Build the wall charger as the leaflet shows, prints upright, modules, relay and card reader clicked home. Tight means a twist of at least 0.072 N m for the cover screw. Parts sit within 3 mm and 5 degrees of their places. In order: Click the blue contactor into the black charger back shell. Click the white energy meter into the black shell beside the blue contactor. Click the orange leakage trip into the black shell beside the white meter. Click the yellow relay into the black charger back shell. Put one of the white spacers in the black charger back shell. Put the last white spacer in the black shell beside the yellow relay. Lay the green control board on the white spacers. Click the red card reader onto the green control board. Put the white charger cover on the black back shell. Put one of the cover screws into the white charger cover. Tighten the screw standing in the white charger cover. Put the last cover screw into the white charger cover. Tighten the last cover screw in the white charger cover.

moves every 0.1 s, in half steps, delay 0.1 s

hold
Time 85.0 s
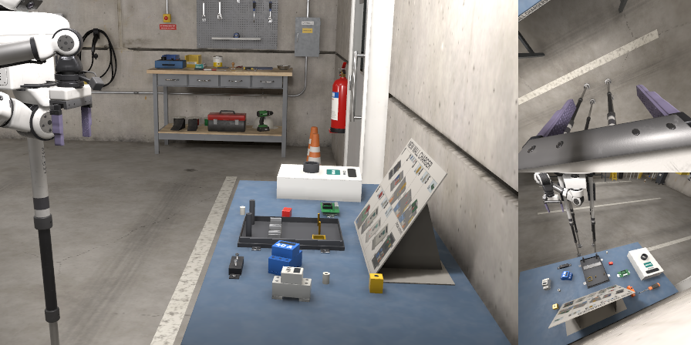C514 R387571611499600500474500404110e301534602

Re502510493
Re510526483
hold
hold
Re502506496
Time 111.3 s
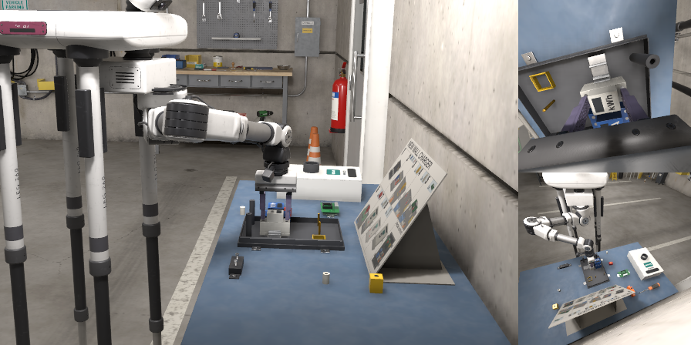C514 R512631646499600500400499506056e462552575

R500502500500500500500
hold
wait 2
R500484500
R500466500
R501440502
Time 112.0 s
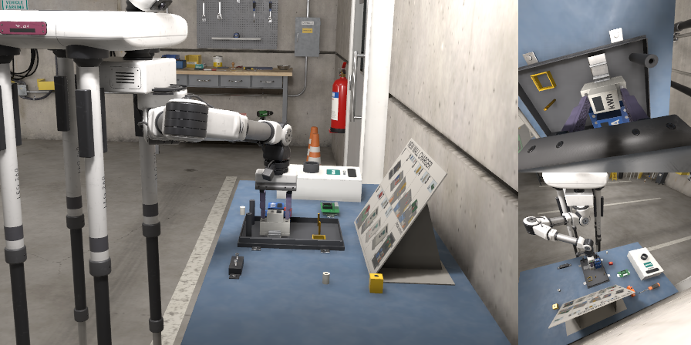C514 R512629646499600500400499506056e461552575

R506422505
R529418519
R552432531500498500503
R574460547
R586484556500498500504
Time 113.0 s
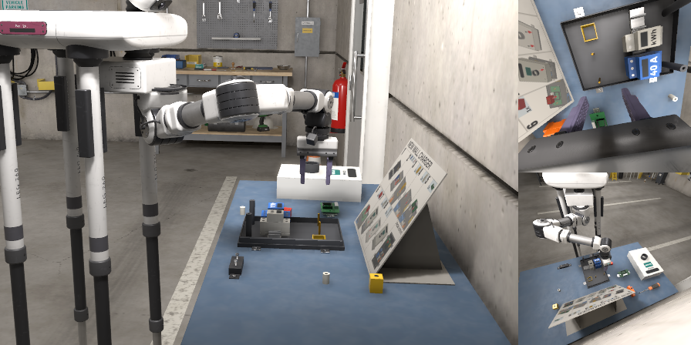C514 R545610667498600500400498503063e493543595

R593502559500498497500
R591502557500498497500
R593500556500498497503
R593500556
R591502557500498497500
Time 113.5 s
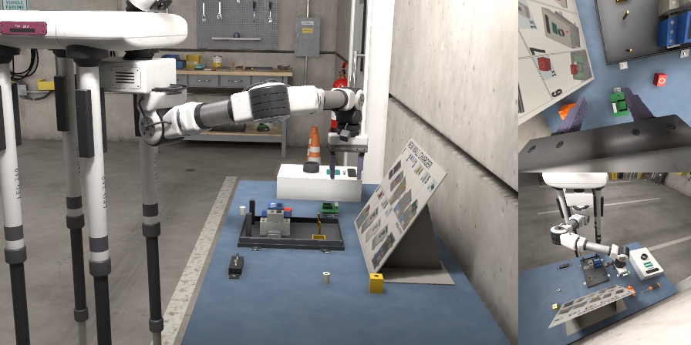C514 R569610681499600500400499502066e510547614

R591504557
R590506555499498498500
R588514552
R579528546500498500503
R560550535
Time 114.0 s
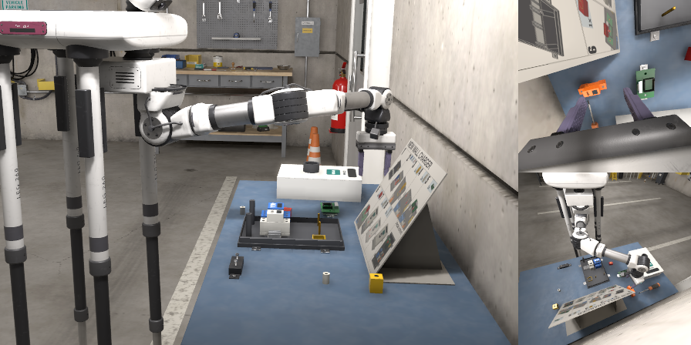C514 R589612694499600500400499500066e520551634

R541564522500498497500
R522562509
R508546501
R502524499
R500508500
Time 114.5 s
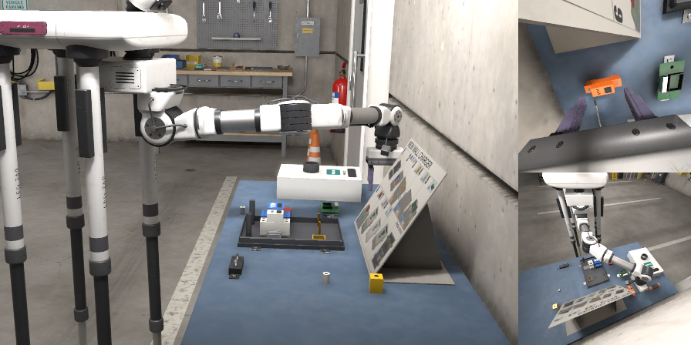C514 R596625698499600500400499499069e524560646

hold
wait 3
R502510496
R504522492500500500494
R504536492
R502540496500500500489
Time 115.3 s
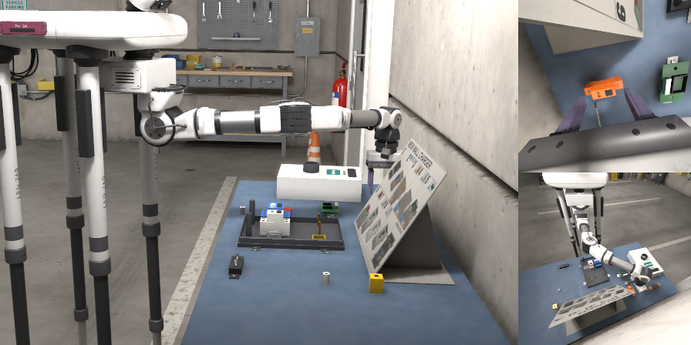C514 R597628698500600500400500499069e524563646

R500534500
R500524500
hold
R500504500
hold
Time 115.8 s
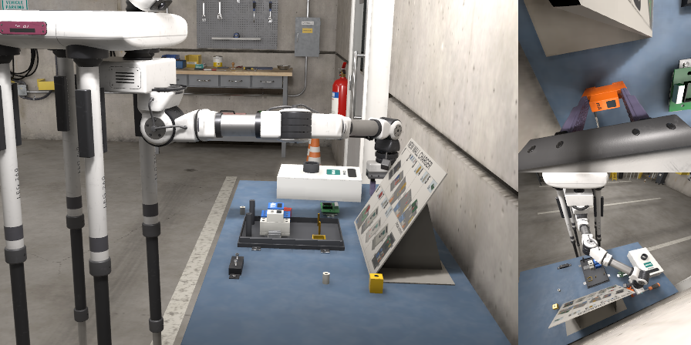C514 R597635697500600500400500499058e524566646

R500500500500500500474
hold
hold
hold
hold
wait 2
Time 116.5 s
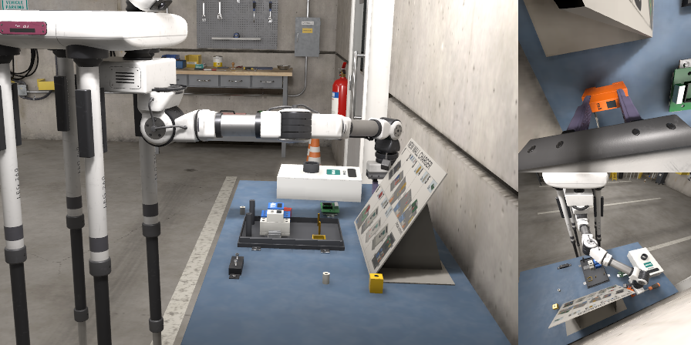C514 R597635697500600500400500499044e524566646

hold
R500482500
R500462500
R500430500
R500408500
R500390500
R498386501500502500500
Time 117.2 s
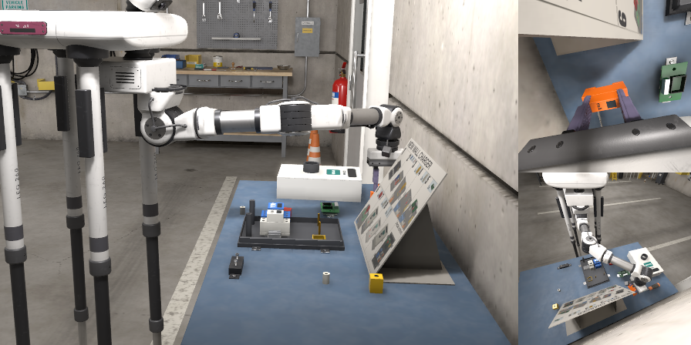C514 R597622697500600500400500499044e524559646

R495384496500506500500
R486390491500516500500
R467408475500536500500
R448432463498554501500
R439462453501566502500
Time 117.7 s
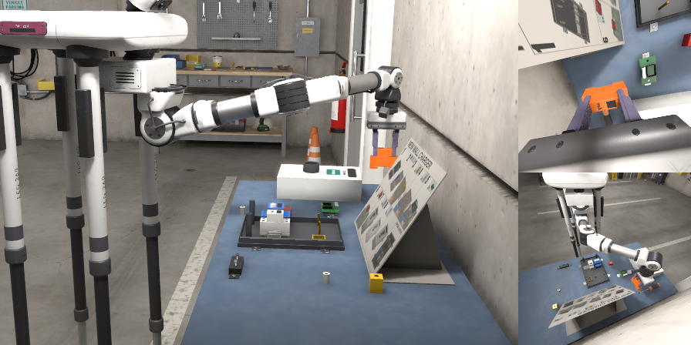C514 R592593694500600500401500517044e519543640

R435486451501572502500
R433500450501574502500
R432502451501572502500
R432502451501572502500e459494424
R432500451501572502500e457502425
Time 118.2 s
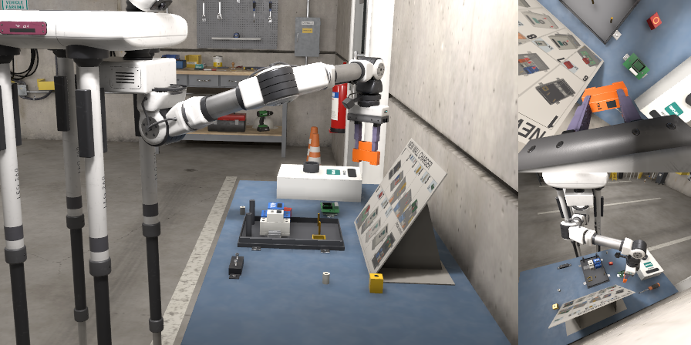C514 R575589682501600500431500572044e508536618

R433502452501572502500e458514426
R435500451501572502500e456506433
R435500451501572502500e449498438
R433500452501572502500e451506439
R432502451498572501500e447506442
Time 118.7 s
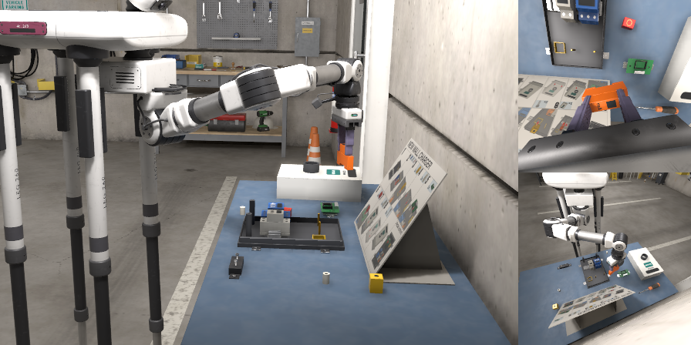C514 R558589669501600501488499599044e496537601

R435500451498572501500
R435500451501574502500e439496451
R435500451501574502500e438510449
R433500450501572502500e433504452
R433500450498572501500e426486460
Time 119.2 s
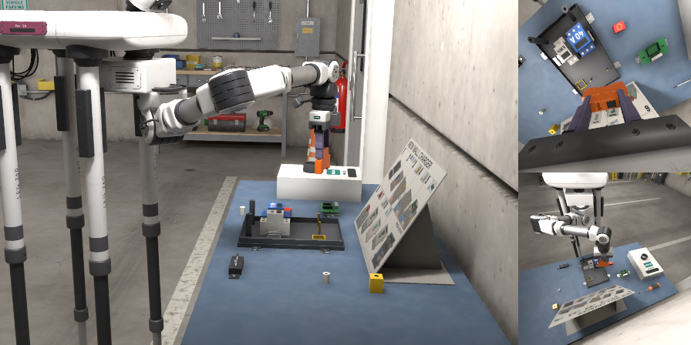C514 R543590658501600500545499589044e484538590

R433498452498572501500e427494462
R433500452501572502500e427510462
R435500451501572502500e422506465
R435502451500572500500e414492474
R436516453498570501500
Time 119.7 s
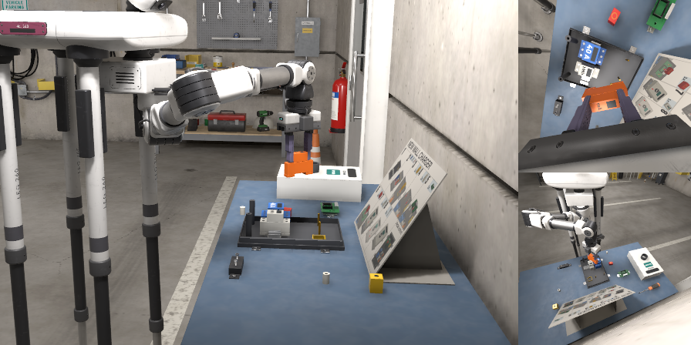C514 R525590645501600500590499544044e464538580

R441536457501564502500
R455562466501548502500
R472580478500530500500
R487588492498514501500
R496586498500506500500
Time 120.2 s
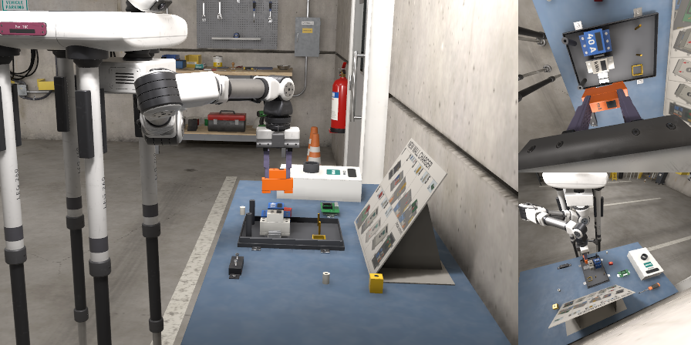C514 R512604636501600499600499496044e447539575

R500584500e517542490
R500582500
R500568500
R500548500
R500524500
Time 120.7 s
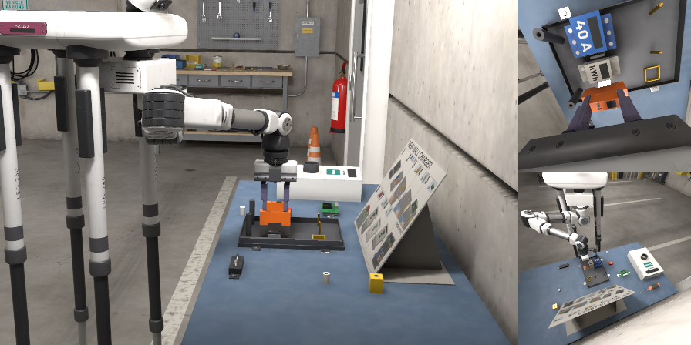C514 R512624636500600499600499494044e450548573

hold
hold
hold
R498510501498500501500
R498522501
R498530501
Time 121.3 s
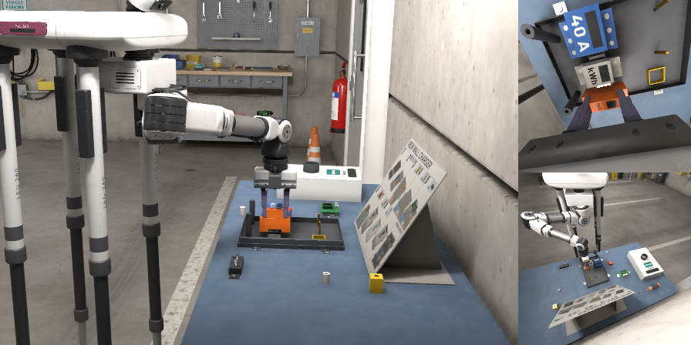C514 R512627636500600499600500495044e451549573

R500528500
R500528500
R500526500
R499524498500500500500
hold
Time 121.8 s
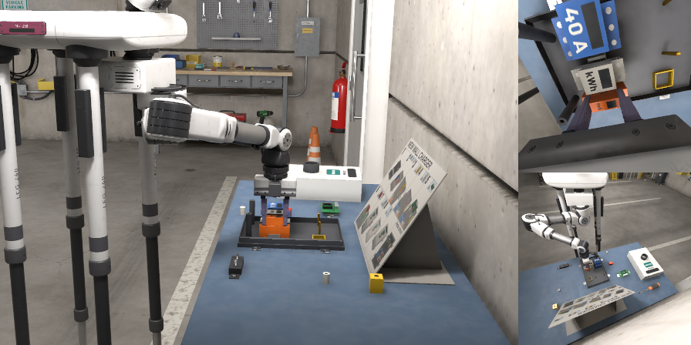C514 R511632636500600499600500495044e453551572

hold
R499532498
R499538498
R499540498
R499536498
R499520498
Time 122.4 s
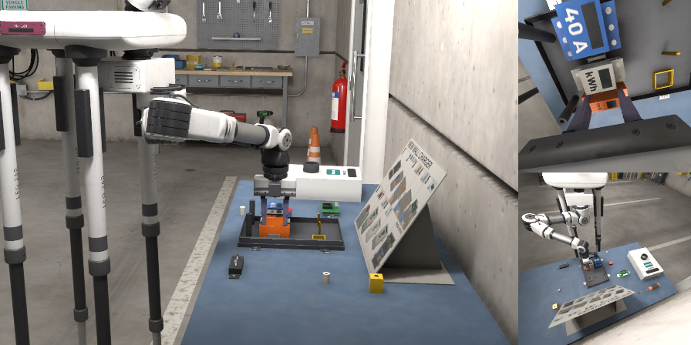C514 R511632636500600499600500495044e453551572

R499504498
R499500498
R499498498
hold
hold
R499498498500500500512
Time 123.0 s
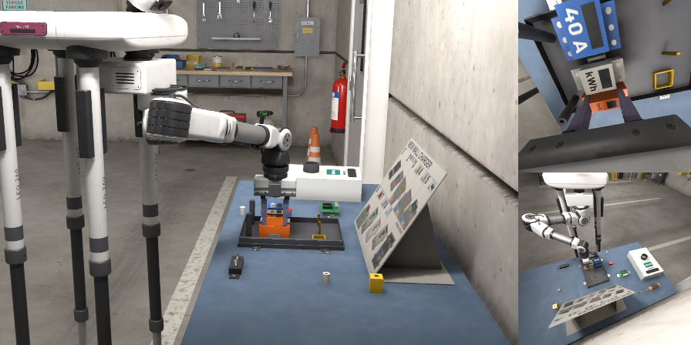C514 R511632636500600499600500495044e452551573

hold
hold
hold
hold
hold
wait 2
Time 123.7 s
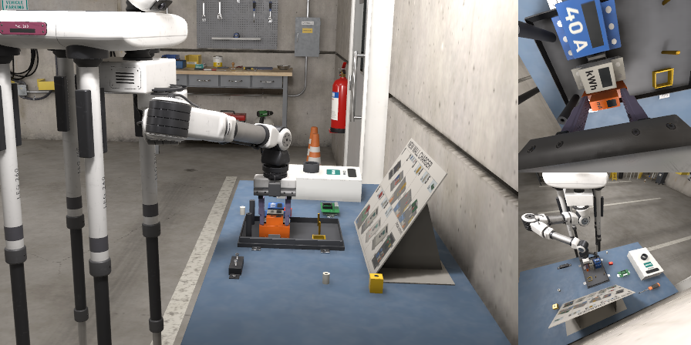C514 R511631636500600499600500495056e452551572

R500486500
R500466500
R503438498500498500500
R507422490500494500500
R527430465500480500500
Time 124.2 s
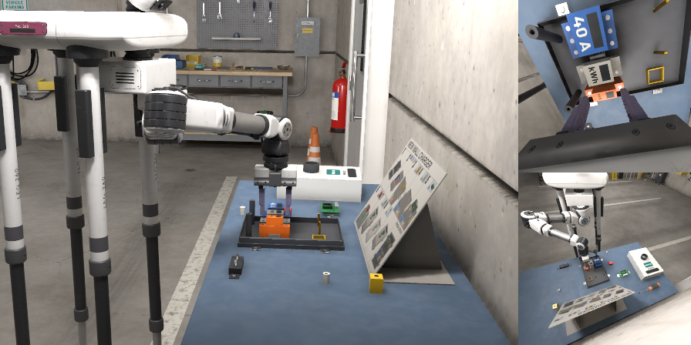C514 R512622635500600499600500496056e451547573

R546450441500464500500
R562478422500452500500e495520494
R567496416500448500500e507532492
R568508413500448500500e512534493
R568508413499448498500e518530497
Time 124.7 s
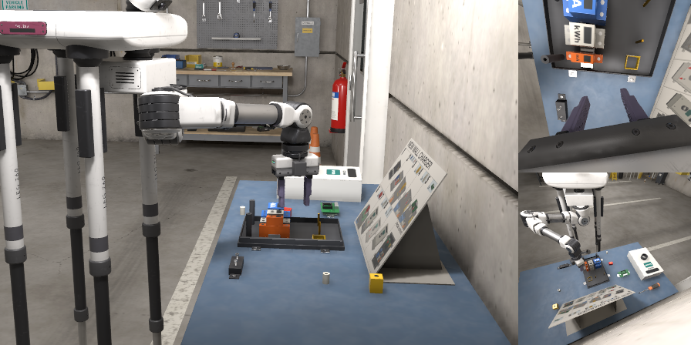C514 R525614619500600500595500531056e448547572

R568508413499446498500
R568508413499446498497
R568508413499446498500
R568508413497448500500
R568508413497448500500
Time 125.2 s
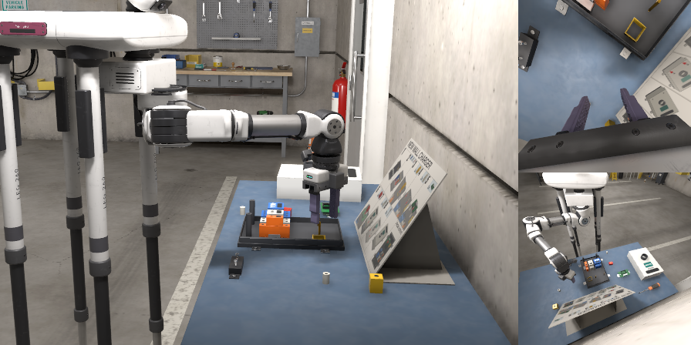C514 R542615596501600500570499571056e454554572

R568510413499446498500
R568510413499446498500
R566510414499448498500
R564518418497450500500
R559528425497454500500
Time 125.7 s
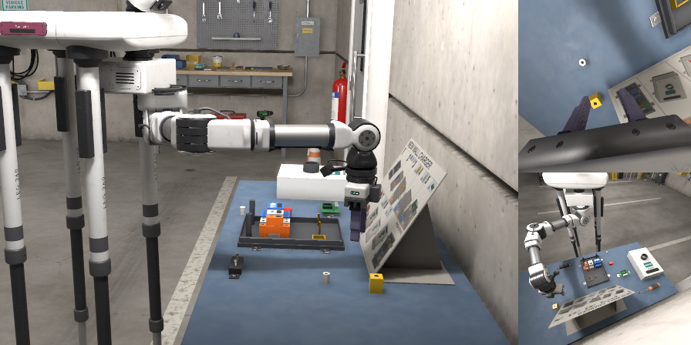C514 R559618574500600501531499595053e467559575

R548546440497464500500
R534562458499474498500
R519560479499486498500
R508546491
R502524499
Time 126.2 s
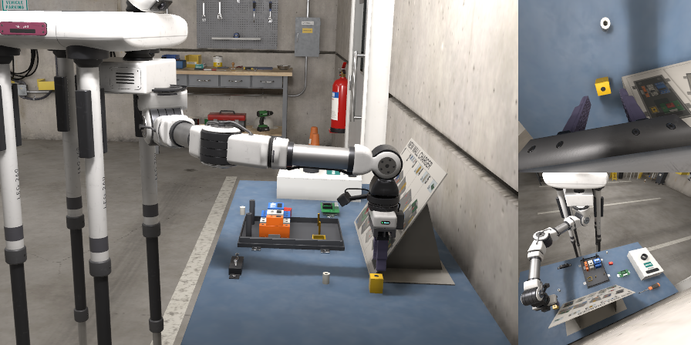C514 R568630563500600501507499600053e480567581

hold
R500500500
hold
R500502500500500500497
R496512501500500500497
R490522500500502500500
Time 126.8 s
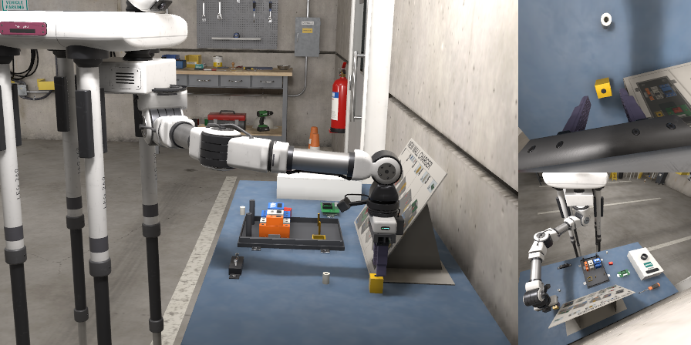C514 R567633563500600501507499600053e479569581

R492526499
R496526498500502500491
R500526500
R500526500
R500516500
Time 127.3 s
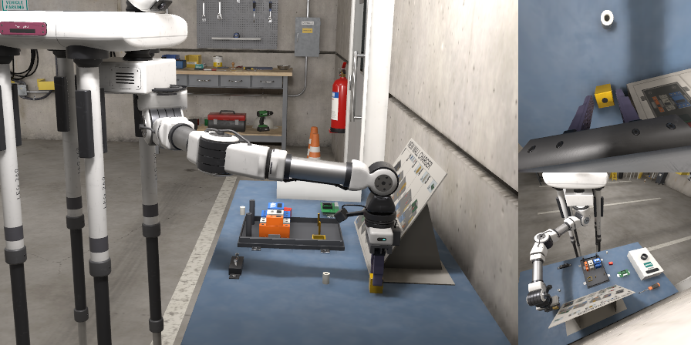C514 R566639563500600501508499600041e478571580

hold
hold
R500500500500500500475
hold
hold
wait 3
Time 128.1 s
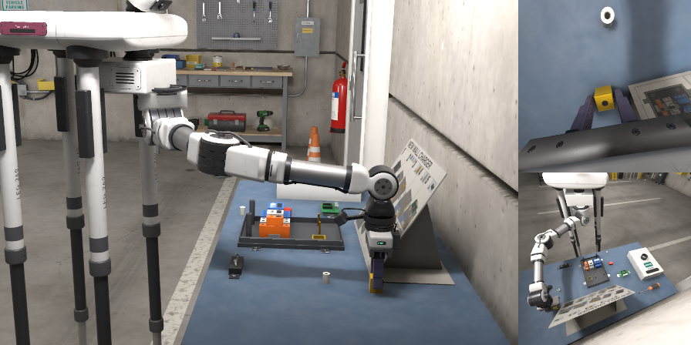C514 R566640562500600500508499600030e479572580

hold
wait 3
R500484500
R500464500
R500434503500498500500
R494416512500492500500
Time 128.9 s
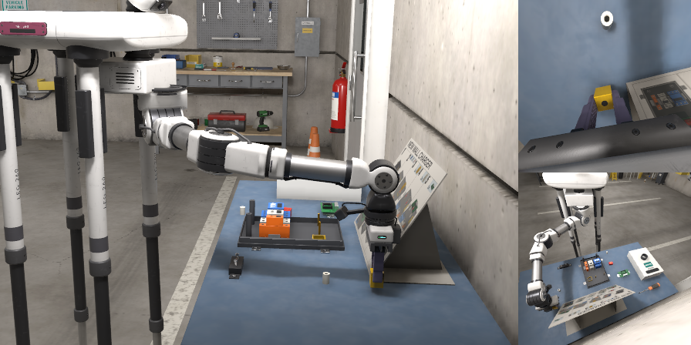C514 R566634563500600500508500600027e478569580

R485420541500474500500
R475442571500454500500
R467470594500440500500
R463488602501434502500
R461500606501430502500
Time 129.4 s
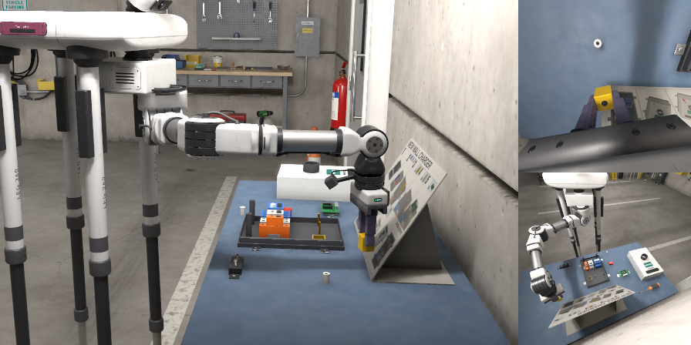C514 R561621578501600500474500597027e472561577

R460502608501430502500
R462502610502430499500
R460502608503430500500e492510496
R462502607503430500500
R462502607501430502500
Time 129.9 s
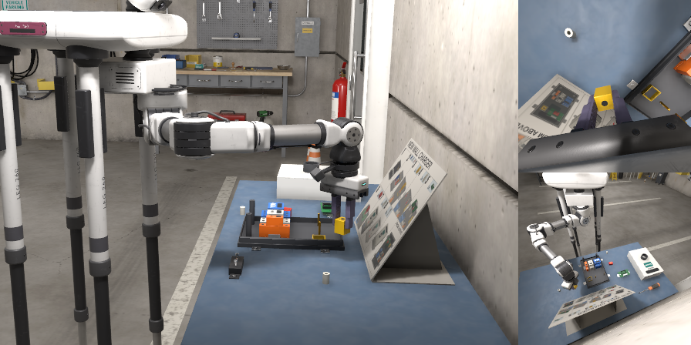C514 R551621605501600501423500563027e466561575

R462504604500432500500
R463512602503434500500
R469530587503444500500
R477546567501456502500
R486550538500474500500
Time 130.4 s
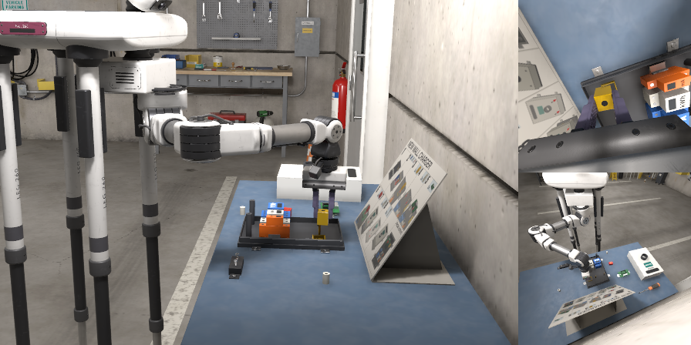C514 R542625630500600501401500513027e469563576

R493542515
R498524501
hold
hold
R500500500
R500502500
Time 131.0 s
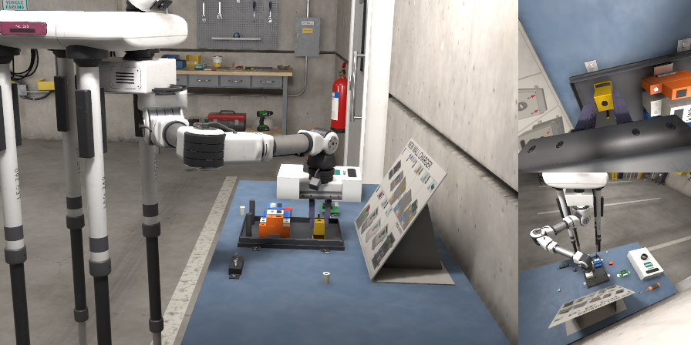C514 R541632633500600502400500505027e471567576

R500512500
R502522499
R502528499
R500528500
R498530501
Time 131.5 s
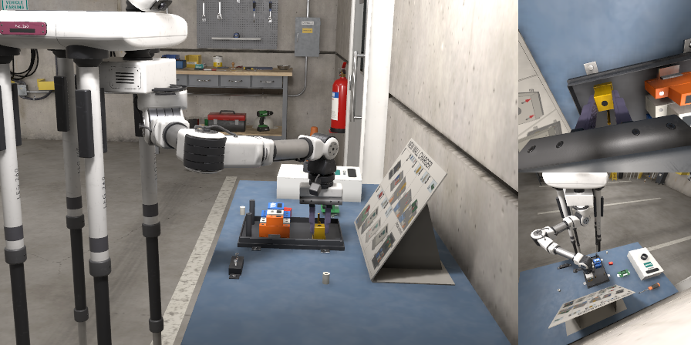C514 R541636633500600502400500505027e471569577

R500536500501500502500
R500536500
hold
hold
R498534501
R498538501
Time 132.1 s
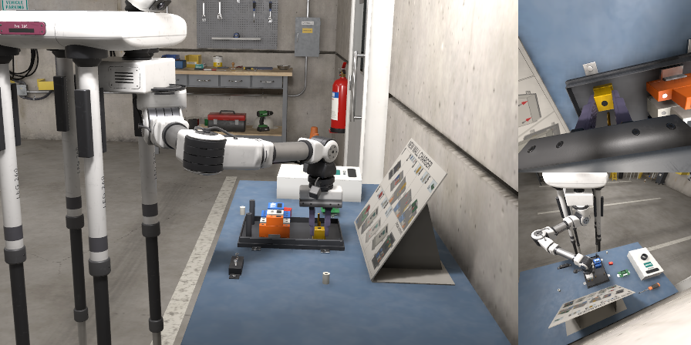C514 R541637633500600502400500505027e472570577

R498540501
R500536500
R500520500
R498502501
R498498501
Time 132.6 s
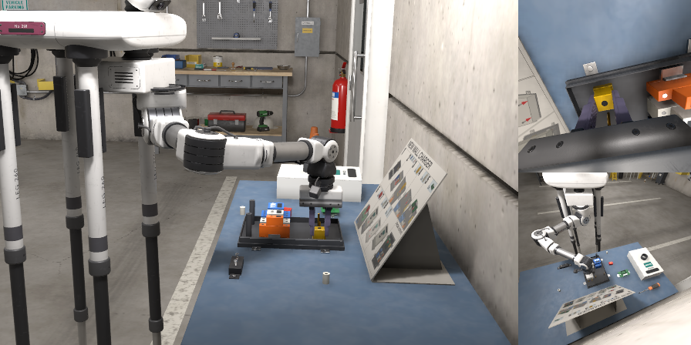C514 R541637633500600501400500505027e472570577

hold
hold
R500498500503500500512
hold
hold
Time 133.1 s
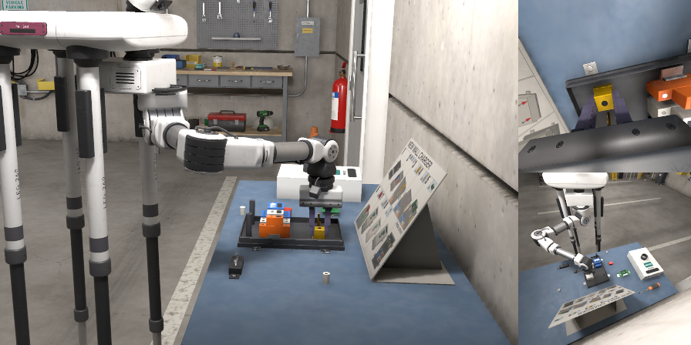C514 R541637633500600501400500505027e471569577

hold
hold
hold
hold
hold
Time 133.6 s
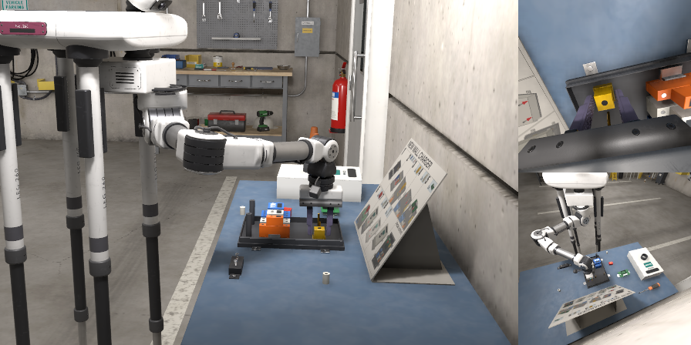C514 R541637633500600502400500505039e471570576

R500486500e500498500
R500466500e499490498
R500438493
R500424480
R499436448498498501500
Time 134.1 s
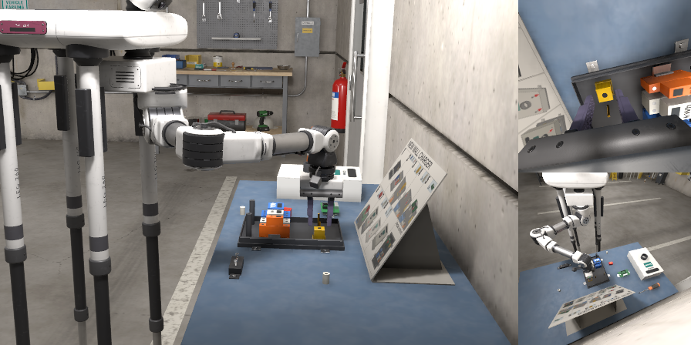C514 R541626631500600502400500505039e470565576

R500462416
R500484396498498501500
R500496391499498498500
R500500391499498498500
R500500388497498500500
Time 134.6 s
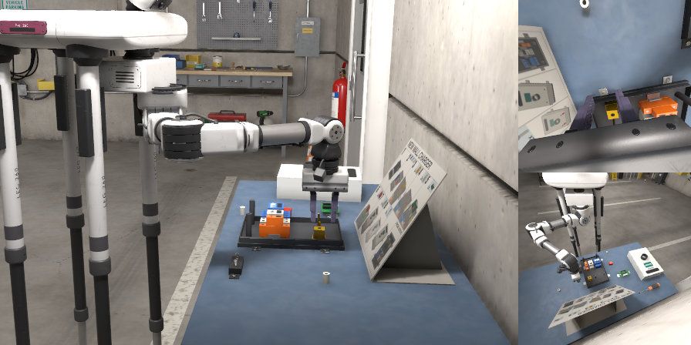C514 R541621609500600502400500503039e460562573

R500500388498496501500
R500504391e476508495
R500512396497498500500e479514495
R499522404497498500500
R499542424
